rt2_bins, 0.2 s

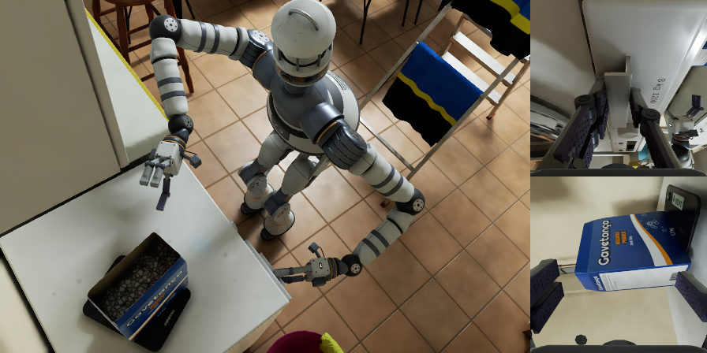R 571 67 1005, 75 67 1, -7 10 -99, 120. L 358 368 755, 89 -46 0, -1 -1 100, 23. Camera 732 514 1982, -39 -31 -87, -79 60 14

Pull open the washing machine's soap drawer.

0 128 128 128 128 128 128 0 103 128 128 128 128 128 254
